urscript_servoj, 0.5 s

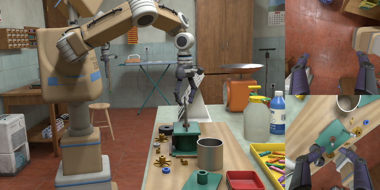R joints 119 27 -125 87 -70 26 -64, 447 -286 220, 0 0 -100, -86 -50 0, 38, tips 0 -28 146, 0 27 147. L joints -40 138 -81 79 49 42 -134, 166 714 231, 0 0 -100, 0 -100 0, 126, tips 0 75 146, 0 -74 147. Torso joints 539. Base. Camera 117 -1365 470, 14 97 -19, 99 -15 -5
servoj([2.0847, 0.4777, -2.1864, 1.5121, -1.2278, 0.4584, -1.1234]) # right
rq_move(178) # right
set_thumb([0.000, -0.028, 0.146]) # right
set_index([0.000, 0.027, 0.147]) # right
servoj([-0.6977, 2.4037, -1.4085, 1.3714, 0.8593, 0.7332, -2.3356]) # left
rq_move(0) # left
set_thumb([0.000, 0.075, 0.146]) # left
set_index([0.000, -0.074, 0.147]) # left
set_torso([0.539])
set_base([0.000, 0.000, 0.0000])

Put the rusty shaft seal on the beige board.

servoj([2.0018, 0.4874, -2.1932, 1.5168, -1.1726, 0.3858, -1.1082]) # right
set_base([0.000, 0.000, -0.0002])
